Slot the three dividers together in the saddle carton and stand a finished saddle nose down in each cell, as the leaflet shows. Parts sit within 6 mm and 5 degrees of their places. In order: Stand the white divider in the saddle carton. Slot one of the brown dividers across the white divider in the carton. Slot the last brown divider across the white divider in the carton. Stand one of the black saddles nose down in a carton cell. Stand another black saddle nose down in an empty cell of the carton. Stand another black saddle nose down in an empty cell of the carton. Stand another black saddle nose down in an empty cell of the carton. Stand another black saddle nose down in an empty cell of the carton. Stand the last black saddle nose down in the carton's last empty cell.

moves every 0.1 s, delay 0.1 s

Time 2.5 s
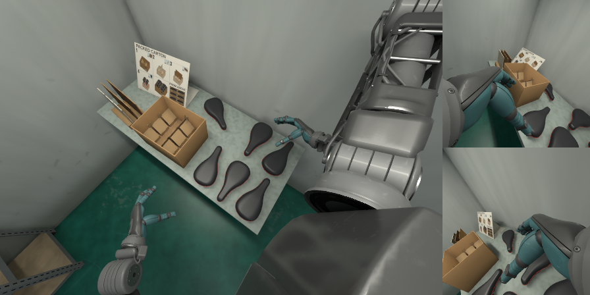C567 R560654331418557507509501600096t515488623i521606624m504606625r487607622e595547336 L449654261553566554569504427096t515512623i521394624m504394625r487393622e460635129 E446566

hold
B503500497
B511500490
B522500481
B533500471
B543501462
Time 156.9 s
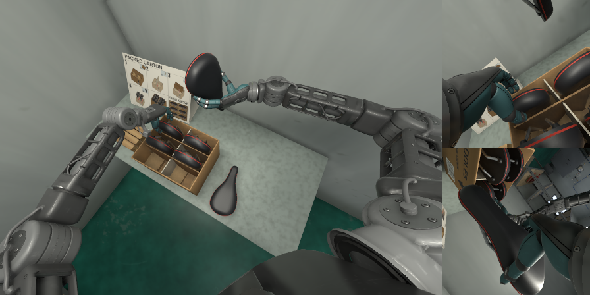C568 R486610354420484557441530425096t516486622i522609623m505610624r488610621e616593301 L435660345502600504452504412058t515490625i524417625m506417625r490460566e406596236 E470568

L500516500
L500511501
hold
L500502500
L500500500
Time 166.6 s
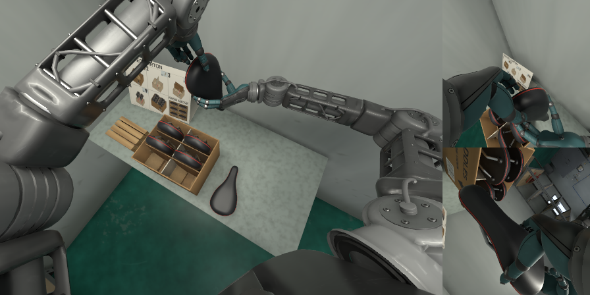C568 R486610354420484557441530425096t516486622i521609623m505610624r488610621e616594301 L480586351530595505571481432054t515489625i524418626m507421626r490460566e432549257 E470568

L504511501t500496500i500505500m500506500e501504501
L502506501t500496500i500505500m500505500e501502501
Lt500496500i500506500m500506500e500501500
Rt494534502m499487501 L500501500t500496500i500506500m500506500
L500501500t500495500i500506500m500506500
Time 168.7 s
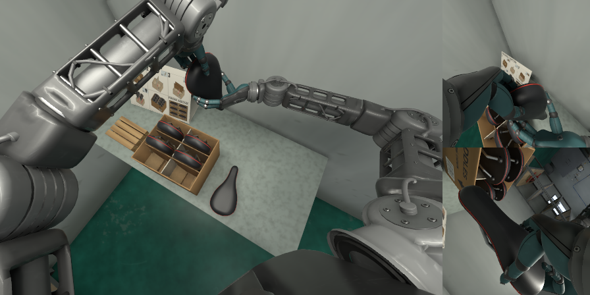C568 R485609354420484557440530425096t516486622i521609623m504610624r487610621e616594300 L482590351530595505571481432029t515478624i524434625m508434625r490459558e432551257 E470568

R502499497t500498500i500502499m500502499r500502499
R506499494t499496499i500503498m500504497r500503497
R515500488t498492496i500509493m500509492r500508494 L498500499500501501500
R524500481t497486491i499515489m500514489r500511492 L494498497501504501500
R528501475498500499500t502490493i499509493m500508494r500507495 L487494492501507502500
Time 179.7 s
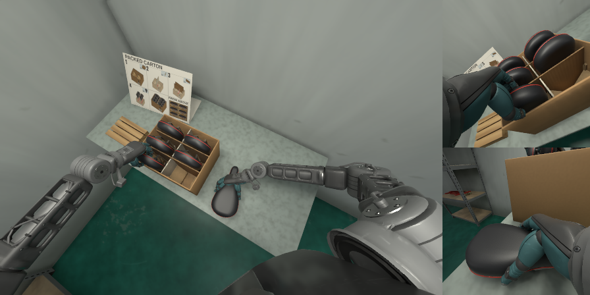C568 R504709275479579442406500534096t514485622i522611622m503600626r487602621e611625276 L418663307499600505453504412041t515484624i524429625m506428626r489457556e383591201 E470568

R501462503500502502500 L500493500t500516500r501503507
R502464505499504504500 L500486500t500508500r501502506
R502468508498508507500 L500477500r500501504
R503471511497512509500 L501469500500499499500t500498500r500500503
R504474512496514511500 L504466500499496499500
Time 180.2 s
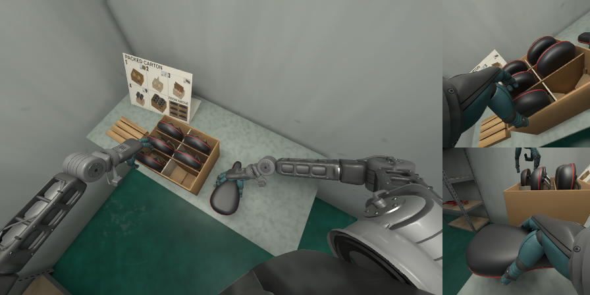C568 R505691279466575444411493545096t514485622i522610622m503600626r487602621e620616276 L418654307499600505453504412074t515498624i524409626m506409625r490460565e381588200 E470568

R504475513496514512500 L509469500497493498500
R504476513496515513500 L516475501496489496500
R504476513497515513500t505548504i497472506 L522479503495486495500
R504477513496515512500 L525481503494484495500e501492513
R503476513496515512500 L525482503494483494500
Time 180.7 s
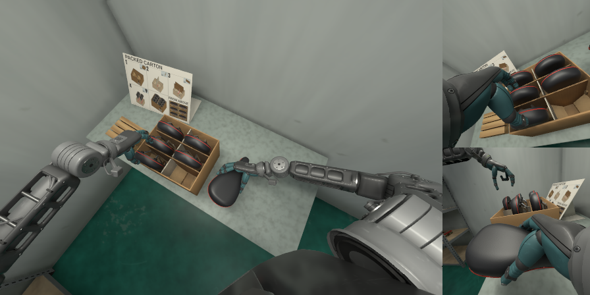C568 R506678286436561453429479568096t514485622i521610622m503600626r487602621e627616260 L427641307506600498473500404073t515497624i524409626m506409625r490460566e381583203 E470568

R503476514497515512500 L525483503494482494500
R504476512497515512500 L525484502494482494500
R504476512496515513500 L525483502494482494500
R503476513496515513500 L525483502494482494500
R502477513496515512500 L525483501494482495500
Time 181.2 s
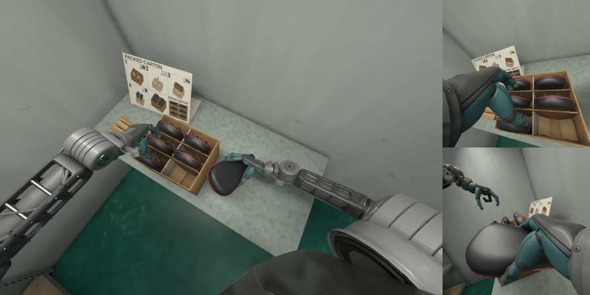C568 R507664294414541471457471585096t514485622i521610622m503600626r487602621e623622235 L441631308518598491505490401073t515497624i524409626m506409625r490460566e383582211 E470568

R502477512497515512500 L525483502494482495500
R502476512497515512500 L525483502494483494500
R502476512496515512500e475507464 L525484502494483494500
R502476512496515513500e473507466 L525483502494482494500
R502476512497515513500e469507466 L525483502494482494500e512492522
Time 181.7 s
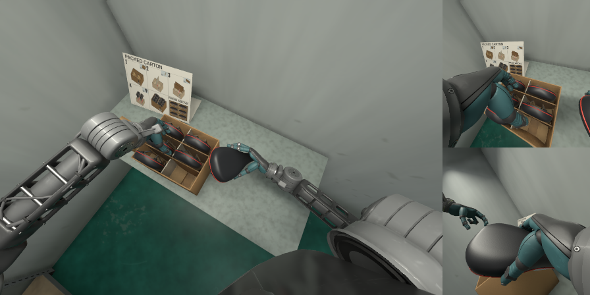C568 R508651301402520494489470595096t514485622i521610622m503600626r487602621e611626215 L455622309531594488535477409073t515497624i524409626m506409625r490460566e388580222 E470568

R501477512497515512500t504547504m503493501e466506468 L525484501494483494500
R500476512496515512500e464505470 L525484501494483495500
R501477512496514512500e463504472 L525483501494482494500
R501479511497513511500e464502476 L525483501494482494500
R501484508498510508500e472501484 L525483502494483494500
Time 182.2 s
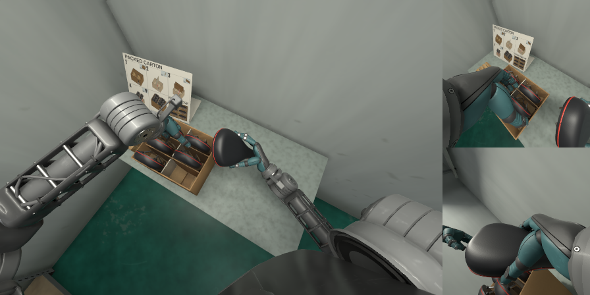C568 R509639309402499520520477595096t514485622i521610622m503600626r487602621e593629200 L468613309545589490558463428073t515497624i524409626m506409625r490460566e396576233 E470568

R500489505499507505500e483500490 L525484502494483495500
R501494503499504503500e493500496 L526484501493482494500
R500498501e498500499 L526483500494482494500
R500500500500500500500 L524484501494483495500
L522485501495485495500
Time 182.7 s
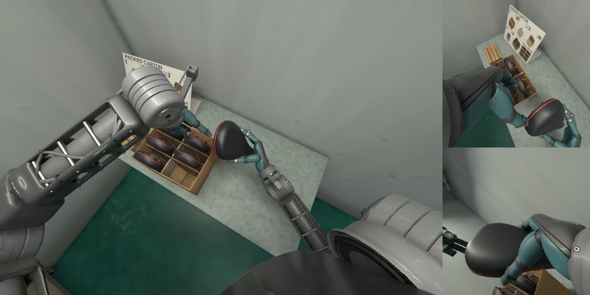C568 R509635310404494527528480594096t514485622i521610622m503600626r487602621e588629197 L482604310555583497573449454073t515497624i524409626m506409625r490460566e405573244 E470568

L517489501496489496500e513492511
L511493500497493498500e508490507
R499499500 L505496500499496499500e503493503
Le501498501
hold
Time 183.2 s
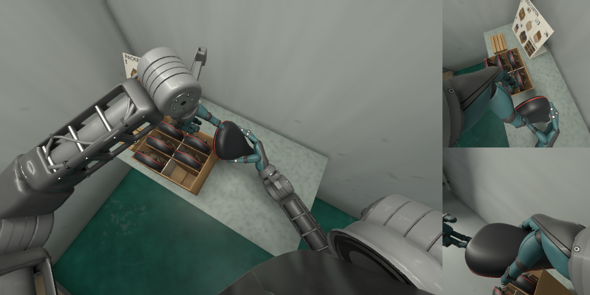C568 R509635310404494527527479594096t514486622i521610622m503600626r487602621e588629197 L487601310559581500576445466073t515497624i524409626m506409625r490460566e409570247 E470568

hold
hold
hold
L502504499t500495500i500504500m500505500
L504508498
L508513497501501501500t500495500i500504500m500505500
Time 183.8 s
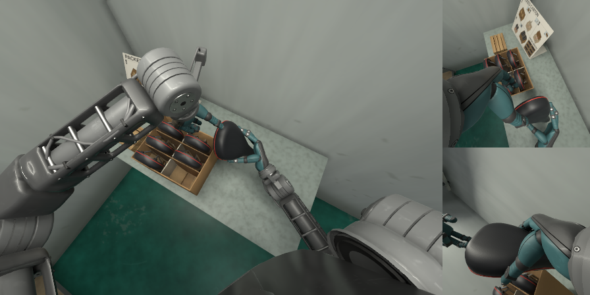C568 R509635310404494527527479594096t514486622i521610622m504600626r487602621e588629197 L488602310559581500576445466069t515495624i524411626m506411625r490460566e409571247 E470568

L511517497t500495500i500504500m500505500
L513520498501500501500t500495500i500505500m500505500
L514521499501500501500m500505500
L514520499t500496500i500505500m500505500
L513518500t500496500i500505500m500505500
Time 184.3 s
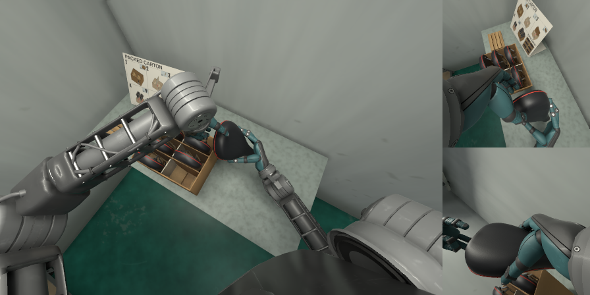C568 R509635310404494527527479594096t514486622i521610622m504600626r487602621e588629197 L494612308557582501577447465055t515489624i524417626m506419625r490460566e413576249 E470568

L510514501t500496500i500505500m500505500
L506510501t500496500i500505500m500505500
L503505500t500496500i500505500m500505500
Lt500496500i500505500m500505500
L501501500t500496500i500506500m500505500
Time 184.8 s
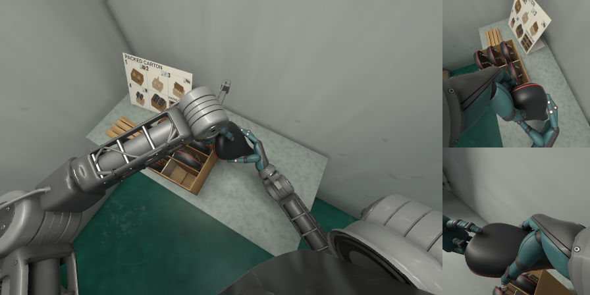C568 R509635310404494527527479594096t514486622i521610622m504600626r487602621e588629197 L498617308557582501577447465042t515483624i524425626m506427625r490460566e415578250 E470568

Lt500496500i500506500m500505500
Rt504546504m501492500 L501501500t500496500i500506500m500505500
L501501500t500496500i500506500m501500500
Lt501493499i499504499m500503499
Lt502478494i498510497m500510496r500499498
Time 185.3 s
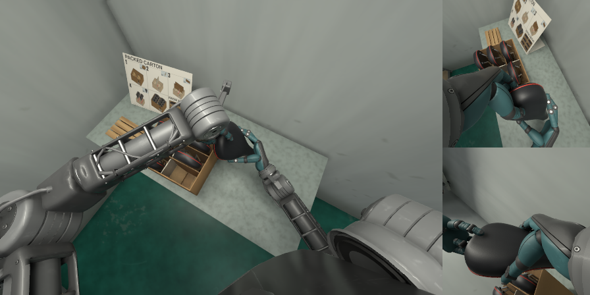C568 R509636310404494527527479594096t514486622i520610623m504601627r487602621e588629197 L498618308557582501577447465032t515478624i524432626m506431625r490460566e415578250 E470568

Lt504465487i497518494m499517493r500500497
Lt504461485i498520493m499519492
Lt504462484i498522492m499521491r500500497
Lr500500497
R500500500t502523504i500487504m500496500 Lm499520492
Rt500499500i500501500m500499500 Lr500500497
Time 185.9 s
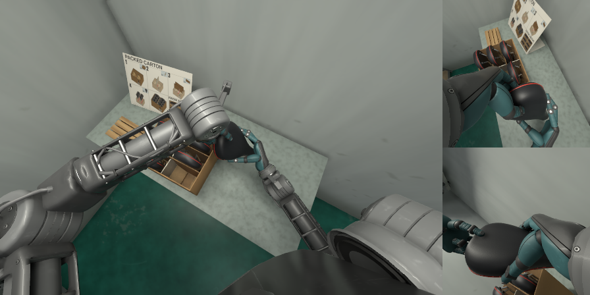C568 R509635310404494527527479594096t514487623i520609623m504601626r487602621e588629197 L498618308557582501577447465029t515476624i525432625m507432625r490460561e415578250 E470568

R503499499t500497499i500503498m500502500r500502500
R507497497t500496498i500507496m500504499r500505500
R515495494t501493497i501512493m500512495r500512496e514490495 L499498500501502500500t505462484i496521493m498521491r500499498
R525492491t501487492i501518487m501518489r500517491 L496495499501504501500
R532492490t502490493i501512492m501514492 L492491498503507502500
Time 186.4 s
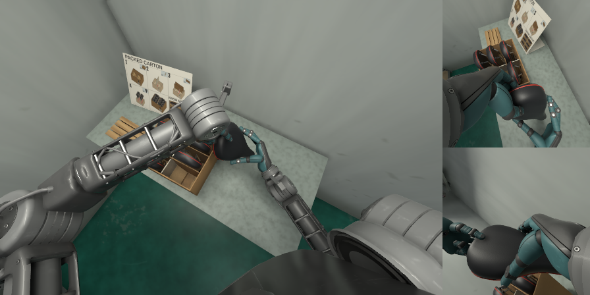C568 R513634308404494527527480594096t514480620i520614620m503609624r487610620e593625194 L498618308557582501576447463029t514476624i524433625m507432625r490459558e414578249 E470568

R534494490t501494496i501505496 L488486496504512503500t506462484r500499499e487489493
R532502494t499500499i501497501m500502499 L484482495505516504500e483487490
R527512501t500501500 L483480494505517504500e483487489
R523520507t500501500i500497501e499504503 L483480494505517504500e483488488
R521525510e491511505 L483481494505518505500e483489487
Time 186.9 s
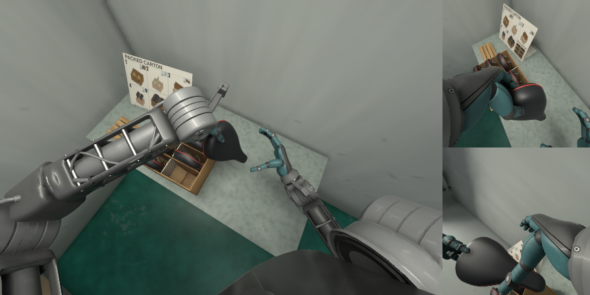C568 R530635306404494527527480594096t515473615i521621615m504620617r487621613e598619191 L491610305551586494568456441029t515476624i524433625m507432625r490458556e406572245 E470568

R519528511e489514507 L482483494505518505500e483490486
R517527510 L483486494505518505500
R514522508 L483487493506518505500
R510515506 L484488493506518504500
R505509504 L483488493505518504500
